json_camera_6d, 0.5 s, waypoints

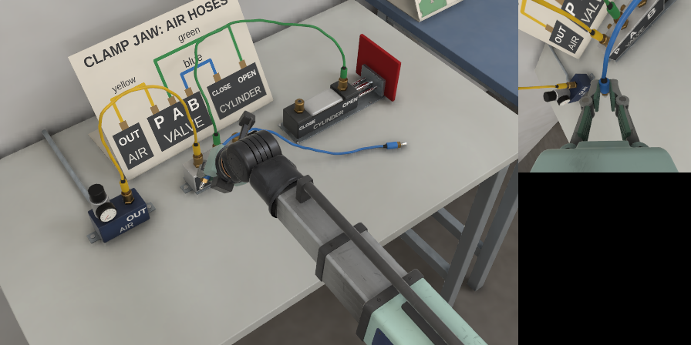R -98 1 1252, -40 12 91, 87 36 33, 14. Base. Camera 1097, -3 -65 -76
{"arm": {"position": [-0.098, 0.001, 1.252], "rotation": [0.288, -0.924, 0.251, 0.872, 0.362, 0.331], "gripper": 0.014}, "base": [0.000, 0.000, 0.000]}

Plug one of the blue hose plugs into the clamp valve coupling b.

{"arm": {"position": [-0.051, -0.077, 1.311], "rotation": [-0.029, -0.961, -0.273, 0.930, -0.127, 0.346], "gripper": 0.000}, "base": [0.000, 0.000, 0.000]}
